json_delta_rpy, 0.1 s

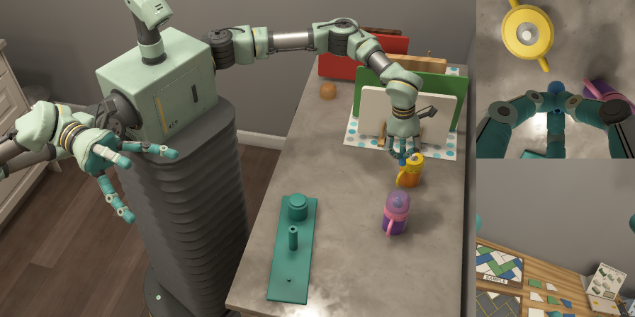R 440 -344 597, 98 16 -14, 18 -98 12, 142, tips 0 -82 147, 71 41 147, -71 41 147. L 592 388 178, 12 3 -99, 99 3 13, 2, tips 0 8 145, 5 -3 145, -11 -6 146. Base. Camera 1033 -629 1259, -53 46 -71, 72 69 -9

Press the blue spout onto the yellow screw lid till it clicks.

{"left": {"position": {"x": 1.4, "y": 16.4, "z": -2.7}, "rotation": {"roll": -0.3, "pitch": 1.3, "yaw": 0.7}, "grip": 0.25}}
